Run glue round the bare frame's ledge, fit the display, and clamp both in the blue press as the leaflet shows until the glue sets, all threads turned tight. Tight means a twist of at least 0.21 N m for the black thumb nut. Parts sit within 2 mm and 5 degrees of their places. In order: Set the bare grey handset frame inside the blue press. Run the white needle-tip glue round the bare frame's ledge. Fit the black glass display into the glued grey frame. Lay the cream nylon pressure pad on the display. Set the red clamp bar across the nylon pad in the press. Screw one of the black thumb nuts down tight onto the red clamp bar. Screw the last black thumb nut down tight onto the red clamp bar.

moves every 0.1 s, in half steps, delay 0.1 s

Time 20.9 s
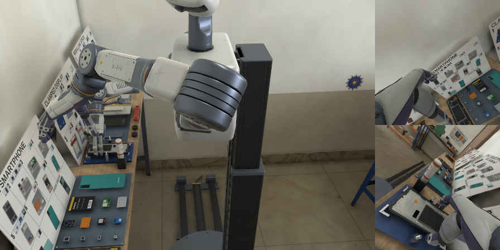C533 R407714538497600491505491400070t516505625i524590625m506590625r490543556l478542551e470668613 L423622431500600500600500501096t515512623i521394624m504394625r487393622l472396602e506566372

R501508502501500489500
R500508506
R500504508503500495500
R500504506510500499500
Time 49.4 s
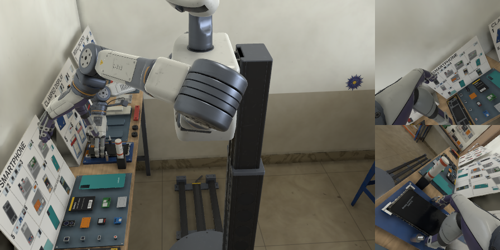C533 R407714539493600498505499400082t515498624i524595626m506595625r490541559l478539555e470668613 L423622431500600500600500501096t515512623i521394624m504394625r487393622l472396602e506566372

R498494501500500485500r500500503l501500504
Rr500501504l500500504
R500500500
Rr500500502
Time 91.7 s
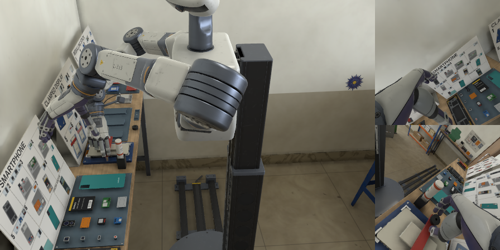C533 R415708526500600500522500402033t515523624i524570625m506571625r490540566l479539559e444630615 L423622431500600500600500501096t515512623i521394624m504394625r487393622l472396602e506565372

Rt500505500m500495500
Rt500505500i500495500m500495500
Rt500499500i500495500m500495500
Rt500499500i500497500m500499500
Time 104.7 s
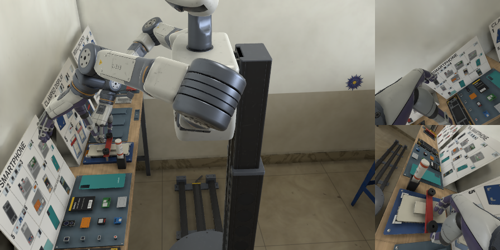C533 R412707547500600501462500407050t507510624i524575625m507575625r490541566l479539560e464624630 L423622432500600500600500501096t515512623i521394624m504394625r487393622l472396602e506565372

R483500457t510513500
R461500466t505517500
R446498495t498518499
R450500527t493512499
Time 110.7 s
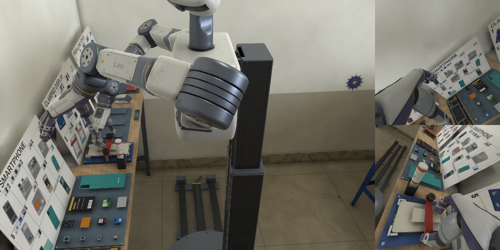C533 R409708542502600500462501408050t534510624i524575625m507575625r490541566l479539560e457625626 L424622432500600500600500501096t515512623i521394624m504394625r487393622l472396602e506565372

R495500547t486514499
R532504532t489501500
R545500510t491493502
R541502492t493484504
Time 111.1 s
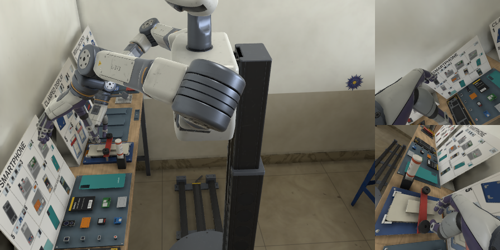C533 R408707548500600500462500408022t515538620i524575625m507575625r490541566l479539560e463624629 L423623431500600500600500502096t515512623i521394624m504394625r487393622l472396602e506565372

R533504484t499479505
R524504489t504475505
R520504496t511474504
Rt515473504
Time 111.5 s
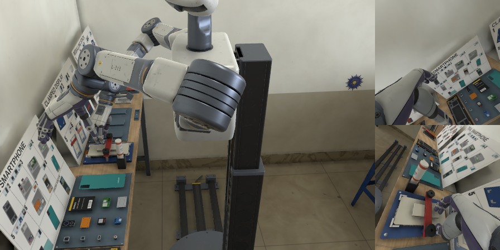C533 R411707546499600500463500407027t501534621i524575625m507575625r490541566l479539560e463624629 L423623431500600500600500502096t515512623i521394624m504394625r487393622l472396602e506565372

R518504503t518471504
Rt521469504
R507504502t517486504
R477506492t514496503i500497500m500498500r500500499l500500499
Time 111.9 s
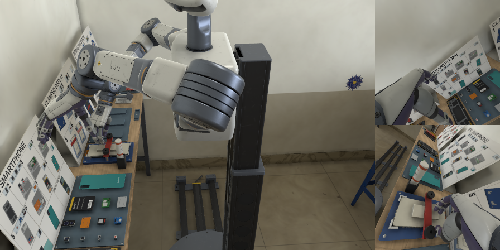C533 R411707545498600500464499407030t501530621i524575625m507575625r490541566l479539560e462624629 L422623431500600500600500502096t515512623i521394624m504394625r487393622l472396602e506565372

R459506495t513504501i499495499m499496499r500500497l500500498
R467506514t509511499i499493499m499494499l501500497
R487502535m500495499r500500497
R514500542t500492501i501500500m500499501r500500502l500500502
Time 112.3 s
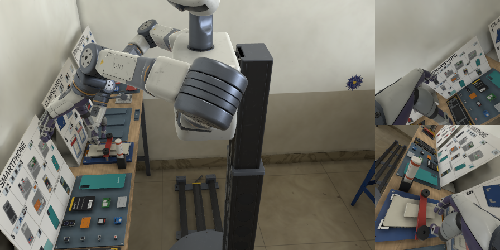C533 R405708546500600500462500407022t515533622i523570625m506570624r490541564l479539557e460625627 L423622432500600500600500501096t515512623i521394624m504394625r487393622l472396602e506565372

R533500534i501502501r500500502l500500502e538488522
R546500520t499488502
R544502508r500500501l500500501
R525502501
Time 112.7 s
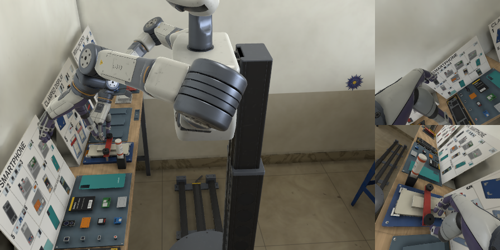C533 R411708552500600500462500407031t515524624i524571625m506570625r490540565l479539559e465624630 L423622432500600500600500501096t515512623i521394624m504394625r487393622l472396602e506565372

R509502502500490500500
R500502500500466500500
R500500500500442500500
R499500498500424500500
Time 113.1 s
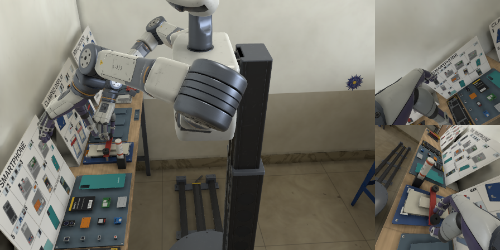C533 R414708552500600500475500403033t515523624i524571625m506570625r490540566l479539559e465625630 L423622431500600500600500501096t515512623i521394624m504394625r487393622l472396602e506565372

R499500498499418498500
R498500499499440498500e460508476
R498498499500470500500
hold
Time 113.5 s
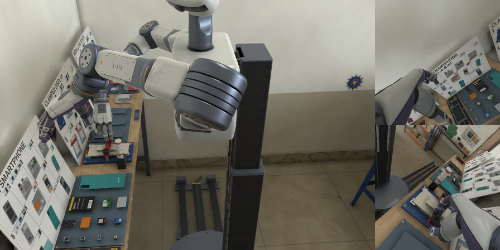C533 R414708552500600500519500402033t515523624i524571625m506570625r490540566l479539559e459627627 L423622431500600500600500501096t515512623i521394624m504394625r487393622l472396602e506565372

hold
R502500501500500500500
hold
hold
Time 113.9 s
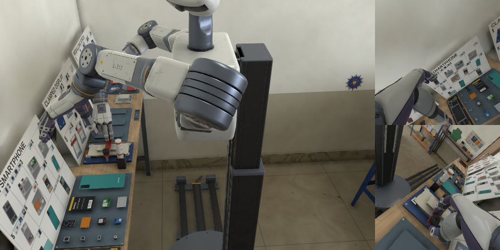C533 R414708552500600500522500402033t515523624i524571625m506570625r490540566l479539559e458626626 L423622431500600500600500501096t515512623i521394624m504394625r487393622l472396602e506565372

Rt500505500i500495500m500496500
R500500500
Ri500495500m500495500
Rt500504500i500495500m500495500
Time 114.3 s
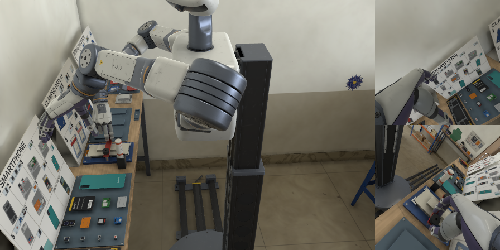C533 R414708552500600500522500402026t515526624i524568625m506568625r490540566l479539559e458626626 L423622431500600500600500501096t515512623i521394624m504394625r487393622l472396602e506565372

Rt500499500i500495500m500495500
Ri500494500m501500500
Rt501513497i499494498m500495498r500500499l500500499
Rt503530489i498488495m499488494r500500497l500500498
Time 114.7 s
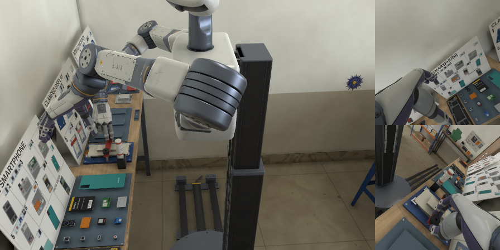C533 R414708552500600500522500402023t515526624i524563626m506565625r490540566l479539559e458626626 L423622431500600500600500501096t515512623i521394624m504394625r487393622l472396602e506565372

Rt504536485i497485494m499484493l501500497
Rt504530488i497487495m499487494r500500497l501501497
R499500498500508500500t504530488i497485494m500486494r500500497
R499500498500528500500t504530488i497484494m500485494l501501498
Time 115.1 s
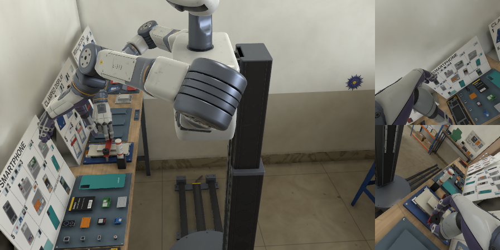C533 R414708552500600500522500402018t515530624i524563625m506564625r490540563l479539557e458626626 L423622432500600500600500501096t515512623i521394624m504394625r487393622l472396602e506565372

R499500498500546500500t505534485i497482493m500483493r500500497l500500498
R498500501500554500500t507538482i497481493m499482492l500500498
R498500501500558500500t509540480i497480492m499480490r500500497l500500498
R496502501500558500500m499479490l500501498e525482515
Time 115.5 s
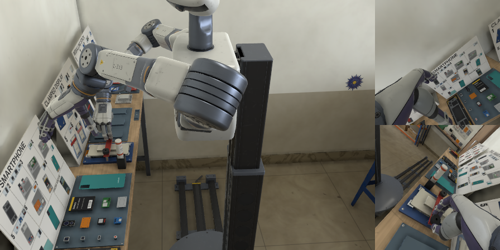C533 R414708552500600500497500400018t511530624i523562625m506564625r491540560l479540554e463626629 L423622431500600500600500501096t515512623i521394624m504394625r487393622l472396602e506565372

R496500501501552502500r499501498l500501498
R496500501501538502500t513540480m497478489r499501498
R496500501500528500500
R494500502500522500500t516540480r500501499l500501499
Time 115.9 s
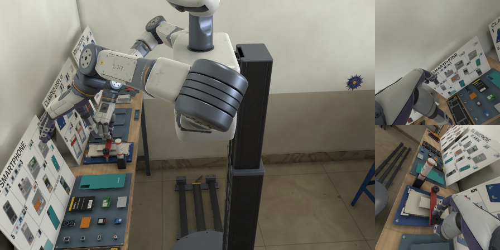C533 R414708552500600500463500407017t508530623i525561625m509565625r490541557l479541552e467623631 L423622431500600500600500501096t515512623i521394624m504394625r487393622l472396602e506565372

R496500501500520500500
R497500503500520500500t517541480r500502499
R497500503500520500500
R497502503502520499500t519541479m495477488
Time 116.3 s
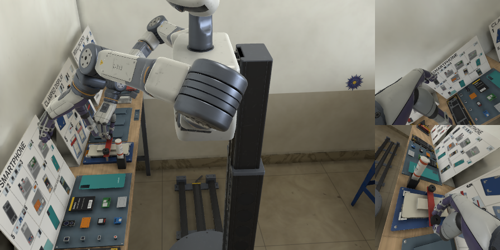C533 R414708552500600500452500412018t508530623i525561625m510564625r490542556l478542551e468623632 L423622431500600500600500501096t515512623i521394624m504394625r487393622l472396602e506565372

R499502502502520501500
R500500500500498500500
Rt520542478m493476487
hold
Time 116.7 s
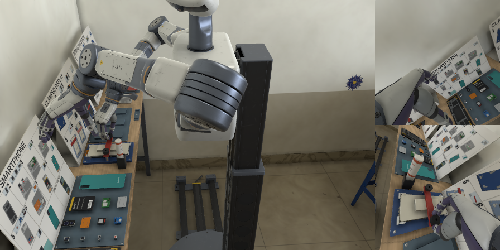C533 R414708552500600500447500415018t509529624i525561625m511564625r490543556l478542551e469623632 L423622431500600500600500501096t515512623i521394624m504394625r487393622l472396602e506565372

Rt521542477
Rm496477488
Rt516537483i496483494m497481491
Rt507516495i498492497m498493497
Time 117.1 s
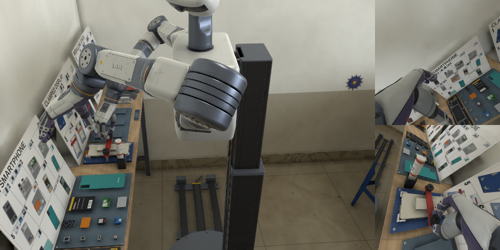C533 R414708552500600500448500415018t511530624i525562625m508563624r490543556l478542551e469623632 L423622431500600500600500501096t515512623i521394624m504394625r487393622l472396602e506565372

R505502496t497499500i500499500m499502501
Rt498497500i500501500m501504501
R502500499t500495500i500504500m501506500
R502486499t503486500i500515500m501515500r500499504l500499503
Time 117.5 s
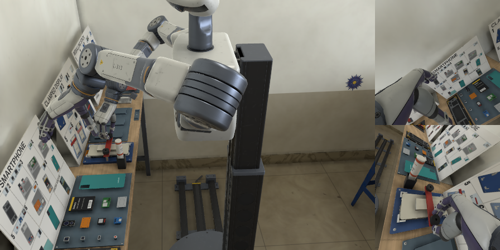C533 R414708552500600500448500415023t508527624i525563625m507565625r490543556l478542551e469623632 L423622431500600500600500501096t515512623i521394624m504394625r487393622l472396602e506565372

R500468500t506477500i500522500m501522500
R500440500t505484500i499517500m500515500r500498507l501498506
R501420502t503493500m499507500
R500406515r500500503l500500503
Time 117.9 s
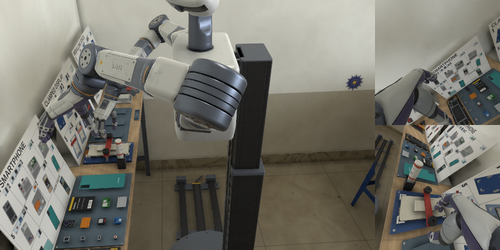C533 R414702552500600500447500415060t513508624i524583626m508584625r490542560l478540554e471622633 L423623431500600500600500501096t515512623i521394624m504394625r487393622l472396602e506565372

R501402531t501502500r500500502l500500502
R504416555r500500502l500500502
R504432576
R505446586
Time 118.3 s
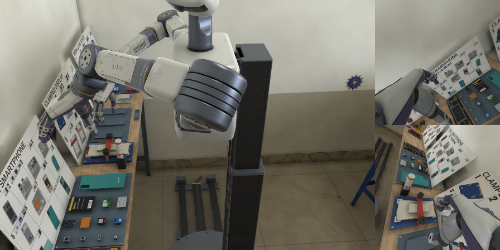C533 R414684557500600500447500415061t515509624i524585625m507585625r490541564l478540558e481617636 L423623431500600500600500501096t515512623i521394624m504394625r487393622l472396602e506565372

R504456584r500499501
R503466568
R502476549
R502486527
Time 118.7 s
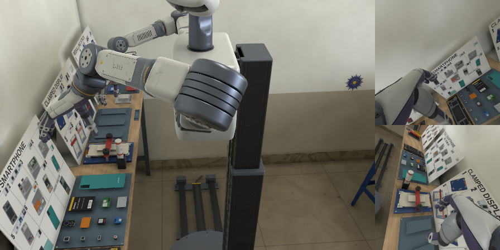C533 R415675574500600500447500415060t515509624i524585625m507585625r490540566l478540559e494616639 L423622431500600500600500501096t515512623i521394624m504394625r487393622l472396602e506566372

R499494511
hold
hold
hold
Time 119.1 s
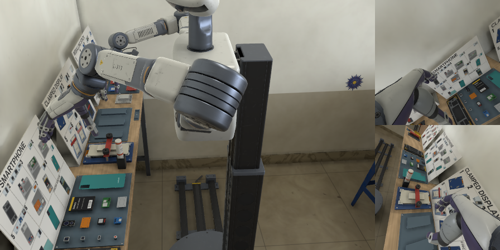C533 R416673577500600500447500415060t515509624i524585625m507585625r490540566l478540559e496616639 L423622431500600500600500501096t515512623i521394624m504394625r487393622l472396602e506565372

hold
hold
hold
hold
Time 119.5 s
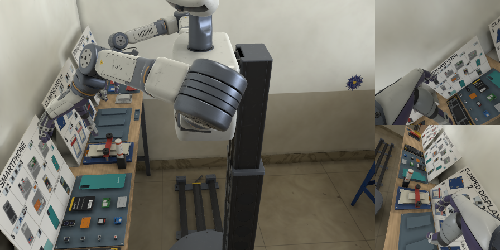C533 R416673577500600500447500415060t515509624i524585625m507585625r490540566l478540559e496616639 L423622431500600500600500501096t515512623i521394624m504394625r487393622l472396602e506565372

hold
hold
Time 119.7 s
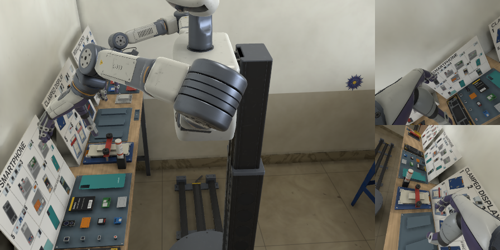C533 R416673577500600500447500415060t515509624i524585625m507585625r490540566l478540559e496616639 L423622431500600500600500501096t515512623i521394624m504394625r487393622l472396602e506565372

hold
hold
hold
hold
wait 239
done
